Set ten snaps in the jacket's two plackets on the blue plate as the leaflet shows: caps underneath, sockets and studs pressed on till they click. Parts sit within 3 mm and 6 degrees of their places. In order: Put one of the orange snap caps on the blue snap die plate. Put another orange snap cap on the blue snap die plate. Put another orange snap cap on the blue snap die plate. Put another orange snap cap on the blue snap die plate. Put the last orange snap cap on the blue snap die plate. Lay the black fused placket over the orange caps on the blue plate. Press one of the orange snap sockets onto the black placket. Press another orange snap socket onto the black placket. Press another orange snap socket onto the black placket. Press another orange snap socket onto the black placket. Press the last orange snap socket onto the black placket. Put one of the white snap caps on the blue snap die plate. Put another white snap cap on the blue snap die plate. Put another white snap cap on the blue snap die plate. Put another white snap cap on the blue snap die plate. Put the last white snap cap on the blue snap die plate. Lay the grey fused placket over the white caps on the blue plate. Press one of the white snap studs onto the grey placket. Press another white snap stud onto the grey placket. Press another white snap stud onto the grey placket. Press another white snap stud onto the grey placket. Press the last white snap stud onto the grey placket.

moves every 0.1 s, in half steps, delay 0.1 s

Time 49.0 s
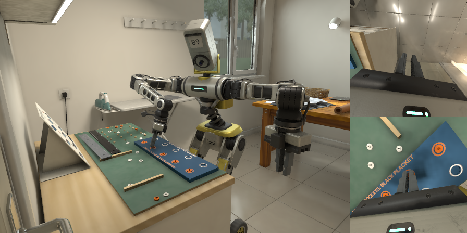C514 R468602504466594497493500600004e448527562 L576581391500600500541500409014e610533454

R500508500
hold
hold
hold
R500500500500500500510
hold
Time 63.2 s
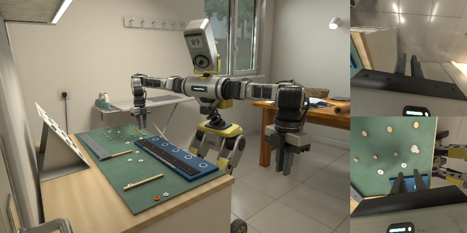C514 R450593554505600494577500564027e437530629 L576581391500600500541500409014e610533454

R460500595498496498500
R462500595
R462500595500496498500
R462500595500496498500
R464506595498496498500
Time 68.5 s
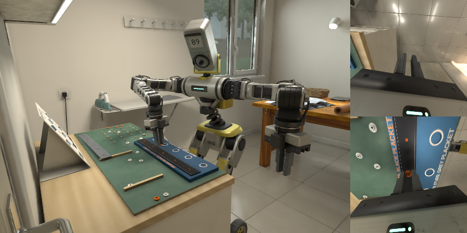C514 R481596488509599492572499570016e449528560 L576581391500600500541500409014e610533454

R501518492
hold
hold
hold
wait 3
R509502489
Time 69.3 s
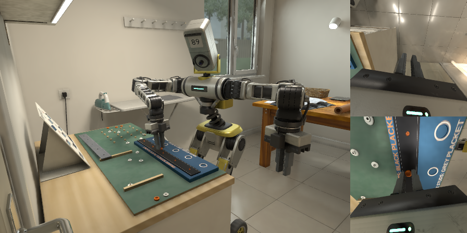C514 R481599486508599491572500570016e450531557 L576581391500600500541500409014e610533454

R520504480
R517510485
R506512495
R498514500
R500514500
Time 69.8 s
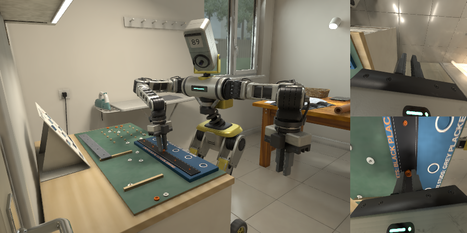C514 R484600484508599491572500570016e453532554 L576581391500600500541500409014e610533454

R500516500
R500516500
R500516500
R500520500
hold
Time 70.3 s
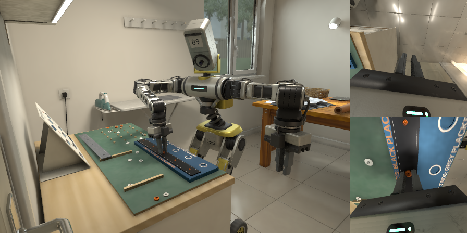C514 R484602484508599491572500570016e453533554 L577581391500600500541500409014e610533454

hold
R500510502
R500502502
R500500502
hold
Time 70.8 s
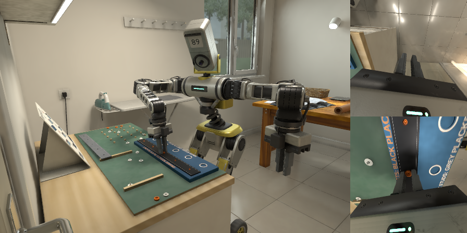C514 R484603484508599491572500570016e453533554 L576581391500600500541500409014e610533454

hold
R500500500
R500500500500500500510
hold
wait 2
R500496500
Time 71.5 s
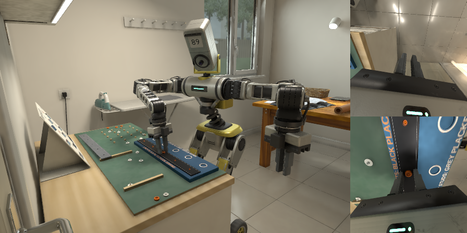C514 R484603484508599491572500570026e453533554 L576581391500600500541500409014e610533454

R500476500
R496456506
R477454530498500498500
R459466557e457472561
R447482576
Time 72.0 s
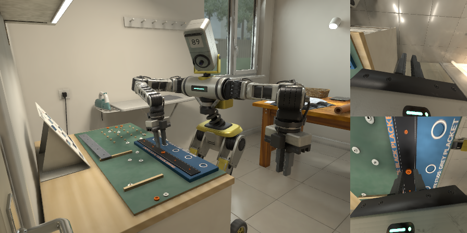C514 R481594488509599490572500570026e450530558 L577581391500600500541500409014e610533454

R447494582
R445500584500500498500
R443502581498500498500
R443502583
R445500584500500498500
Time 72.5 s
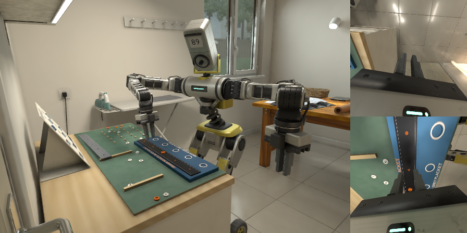C514 R466593510510599489572501570026e438527581 L576581391500600500541500409014e610533454

R445500582500500498500
R443500581e490502595
R443500583500500500500e498500592
R445500584500500498500
R445502582498500498500
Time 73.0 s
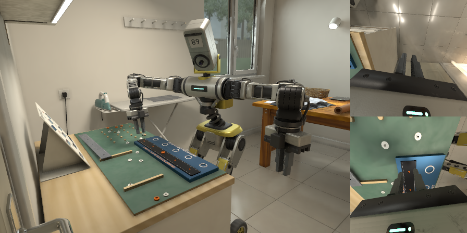C514 R450593532511599488572500570026e434528607 L576581391500600500541500409014e610533454

R443500581
R445502584500500498500
R445500582
R443500581500500498500
R443500581
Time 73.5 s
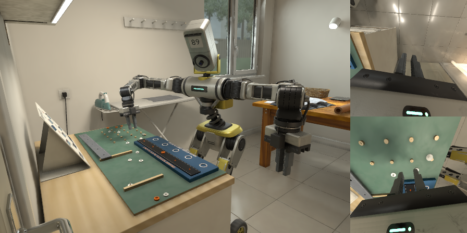C514 R435593554513598486572500570026e438532631 L576581391500600500541500409014e610533454

R443502583498500500500
R445500584
R445500582500500498500
R443500581500500498500
R443502581
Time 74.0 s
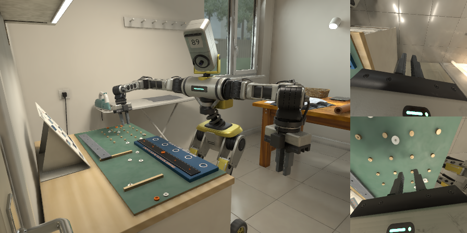C514 R420593576515598485572500570026e446536647 L576581391500600500541500409014e610533454

R445502584500500500500
R445500582500500498500
R443500581498500498500
R443500581
R445504582
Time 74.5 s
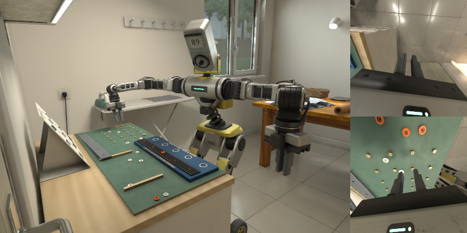C514 R404593599516597483572500570026e451538653 L576581391500600500541500409014e610533454

R452518572500500500500
R461532559
R475536536500500500500
R487530517
R496518506500500500500
